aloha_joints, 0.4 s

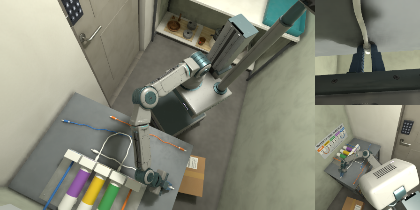R joints -4 77 57 72 -16 50 -87, 509 459 17, -38 56 -74, -82 -57 -1, 12. Torso joints 524. Base. Camera 598 305 1004, -27 -26 -93, -85 52 10
[-0.063, 1.337, 0.988, 1.263, -0.284, 0.871, -1.519, 0.11, 0.524, 0.000, 0.000, 0.000]

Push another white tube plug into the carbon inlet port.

[0.007, 1.227, 0.974, 1.390, -0.257, 0.772, -1.412, 0.00, 0.524, 0.000, 0.000, 0.000]
